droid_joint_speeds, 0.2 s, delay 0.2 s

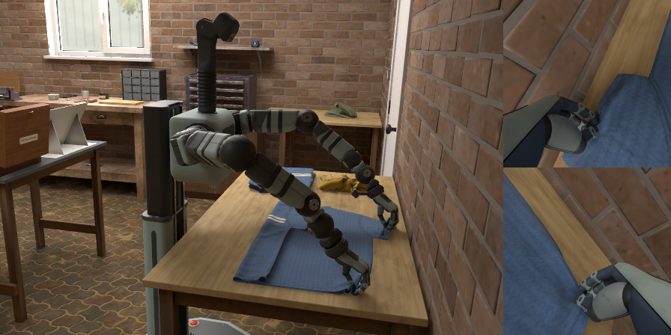R joints 108 49 36 90 21 12 -52, 580 -337 812, 2 0 -100, 100 2 2, 0, tips 16 39 101, 20 49 105, 3 47 104, -10 45 102. L joints 99 12 29 57 7 -10 -43, 683 139 813, 3 -1 -100, -91 41 -3, 0, tips 16 -40 101, 23 -49 105, 3 -48 104, -10 -45 102. Torso joints 706. Base. Camera 553 -1478 1438, -22 94 -26, 97 23 2

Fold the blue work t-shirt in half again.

[0.01, 0.00, 0.00, 0.01, 0.01, 0.00, 0.01, 1.00, 0.001, 0.006, -0.002, 0.000, 0.000, 0.000, 0.000, 0.000, 0.000, 0.000, 0.000, 0.000, 0.01, 0.00, 0.00, 0.01, 0.00, 0.00, 0.00, 1.00, 0.000, 0.000, 0.000, -0.003, 0.006, -0.002, 0.000, 0.000, 0.000, 0.000, 0.000, 0.000, 0.000, 0.000, 0.000, 0.00]
